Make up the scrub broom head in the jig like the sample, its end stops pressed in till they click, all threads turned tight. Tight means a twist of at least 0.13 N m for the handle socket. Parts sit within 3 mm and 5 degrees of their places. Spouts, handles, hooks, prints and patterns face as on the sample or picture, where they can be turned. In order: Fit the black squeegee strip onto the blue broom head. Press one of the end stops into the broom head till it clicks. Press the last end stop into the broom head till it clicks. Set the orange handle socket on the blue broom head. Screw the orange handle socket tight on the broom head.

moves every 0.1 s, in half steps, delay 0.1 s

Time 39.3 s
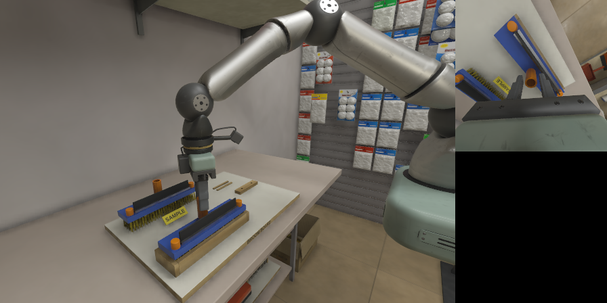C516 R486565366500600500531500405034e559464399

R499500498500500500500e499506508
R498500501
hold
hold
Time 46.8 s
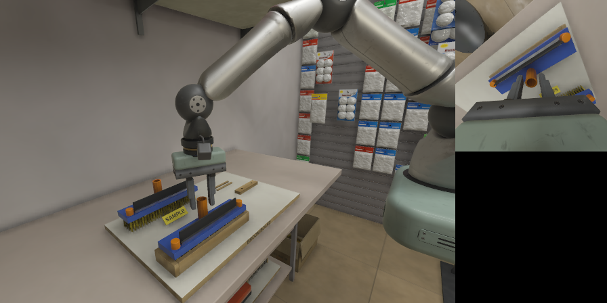C516 R486566366500600500410500456033e560460387

R500500500500390500500
R500500500500390500500
R500500500500390500500
R500500500500390500500
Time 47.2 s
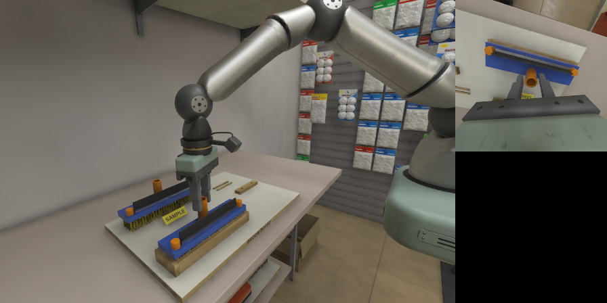C516 R486566366500600500473500404033e559463395

R500502500498398501500
R500500500500438500500
R500500500500480500500
hold
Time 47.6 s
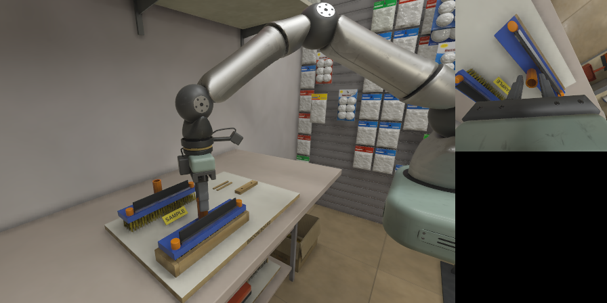C516 R486566366500600500531500405033e559466401

R500500500500500500487
hold
R500500500
hold
R500500500500500500495
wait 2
